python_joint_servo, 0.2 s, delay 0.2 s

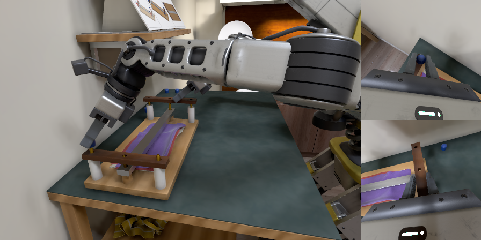R joints 104 13 -94 102 53 -87 -88, 524 16 112, 77 0 -64, 0 -100 0, 27. L joints 118 48 -116 77 81 -64 -129, 632 373 124, 58 21 -79, 34 -94 0, 23. Torso joints 256. Base. Camera 335 738 342, 23 -89 -39, -97 -23 -3
right.servo_j([1.808, 0.229, -1.634, 1.786, 0.916, -1.515, -1.540])
right.gripper.move(0.027)
left.servo_j([2.065, 0.836, -2.033, 1.337, 1.409, -1.110, -2.251])
left.gripper.move(0.023)
torso.move(0.256)
base.move(0.000, 0.000, 0.000)

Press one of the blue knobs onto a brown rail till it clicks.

right.servo_j([1.791, 0.229, -1.650, 1.792, 0.895, -1.507, -1.525])
right.gripper.move(0.000)
left.gripper.move(0.000)
